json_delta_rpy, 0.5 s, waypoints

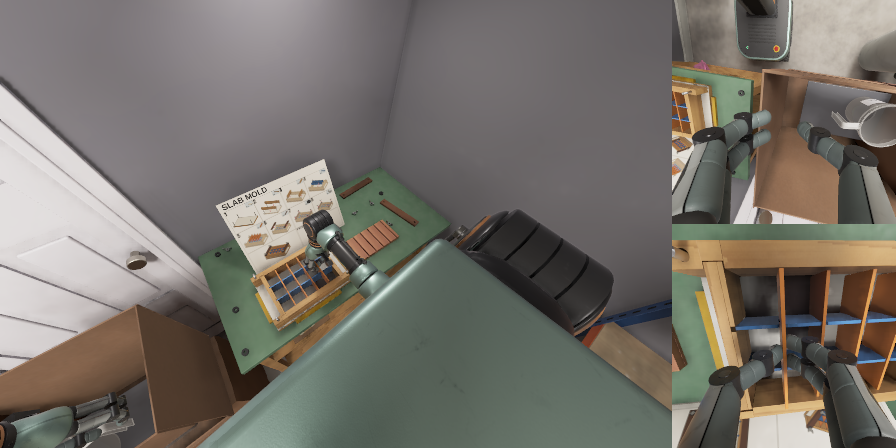R 445 -230 927, 0 10 -100, 4 99 10, 0, tips 0 -8 145, 12 8 146, -12 7 147. L 337 311 1141, 0 -13 -99, -2 99 -13, 28, tips 0 23 145, 12 -22 146, -12 -22 146. Base. Camera 110 -46 1687, 46 -38 -80, -63 -77 0

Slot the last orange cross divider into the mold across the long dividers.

{"right": {"position": {"x": -0.7, "y": -0.6, "z": -13.0}, "rotation": {"roll": 0.2, "pitch": -0.1, "yaw": 0.0}, "thumb": {"thumb_x": 0.0, "thumb_y": 13.8, "thumb_z": -7.3}, "index": {"index_x": 0.0, "index_y": -10.7, "index_z": -4.7}, "middle": {"middle_x": 0.0, "middle_y": -11.8, "middle_z": -5.0}}, "left": {"position": {"x": 0.0, "y": -0.1, "z": 0.0}, "rotation": {"roll": 0.1, "pitch": 0.0, "yaw": 0.0}, "thumb": {"thumb_x": 0.0, "thumb_y": 0.1, "thumb_z": 0.0}, "index": {"index_x": 0.0, "index_y": -0.1, "index_z": -0.1}, "middle": {"middle_x": 0.0, "middle_y": -0.1, "middle_z": -0.1}}, "base": {"forward": 0.1, "left": -0.1, "turn_left": 0.0}}
